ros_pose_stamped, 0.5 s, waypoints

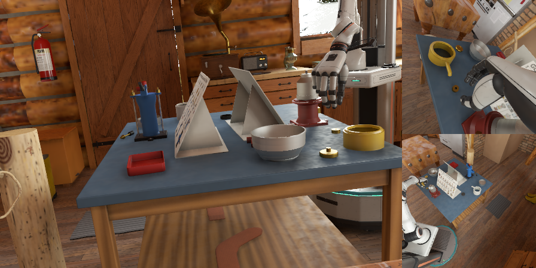R 736 357 845, -1 -1 -100, 99 15 -1, 43, tips 21 34 177, 33 99 178, 9 98 178, -14 57 94, -31 55 85. Base. Camera 1912 1161 1097, -55 -80 -23, -81 58 -11
pose: {position: {x: 0.7361, y: 0.3574, z: 0.8454}, orientation: {x: -0.653, y: -0.757, z: 0.006, w: 0.001}}
gripper: {position: 0.0431}
thumb: {thumb_x: 0.0215, thumb_y: 0.0341, thumb_z: 0.1768}
index: {index_x: 0.0335, index_y: 0.0985, index_z: 0.1779}
middle: {middle_x: 0.0087, middle_y: 0.0983, middle_z: 0.1779}
ring: {ring_x: -0.0139, ring_y: 0.0571, ring_z: 0.0942}
little: {little_x: -0.0306, little_y: 0.0554, little_z: 0.0849}
base: {forward: 0.0000, left: 0.0000, turn_left: 0.000}

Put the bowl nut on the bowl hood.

pose: {position: {x: 0.7574, y: 0.3765, z: 0.7698}, orientation: {x: -0.686, y: -0.727, z: 0.000, w: 0.000}}
gripper: {position: 0.0425}
thumb: {thumb_x: 0.0215, thumb_y: 0.0347, thumb_z: 0.1766}
index: {index_x: 0.0335, index_y: 0.0984, index_z: 0.1779}
middle: {middle_x: 0.0087, middle_y: 0.0984, middle_z: 0.1782}
ring: {ring_x: -0.0134, ring_y: 0.0571, ring_z: 0.0938}
little: {little_x: -0.0304, little_y: 0.0554, little_z: 0.0850}
base: {forward: -0.0001, left: -0.0001, turn_left: 0.000}
